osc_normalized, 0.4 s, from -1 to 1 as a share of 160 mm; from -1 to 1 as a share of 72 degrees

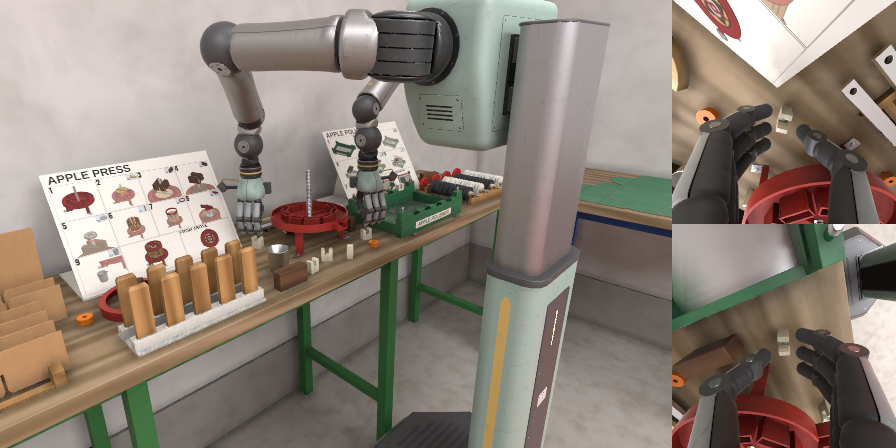R 393 -49 67, 0 -1 -100, -96 27 0, 28, tips 0 -24 144, 23 22 146, 0 22 146, -23 22 146. L 577 223 64, 0 0 -100, 60 -80 0, 28, tips 0 23 145, 23 -22 147, 0 -22 147, -23 -22 147. Base. Camera -430 884 499, 67 -66 -34, -70 -71 -1

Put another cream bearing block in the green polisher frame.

[0.001, 0.007, -0.023, 0.000, 0.000, 0.000, 0.56, 0.000, 0.000, 0.000, 0.000, 0.000, 0.000, 0.000, 0.000, 0.000, 0.000, 0.000, 0.000, -0.009, -0.014, -0.013, 0.000, 0.000, 0.000, 0.57, 0.000, 0.000, 0.000, 0.000, 0.000, 0.000, 0.000, 0.000, 0.000, 0.000, 0.000, 0.000, 0.000, 0.000, 0.000]
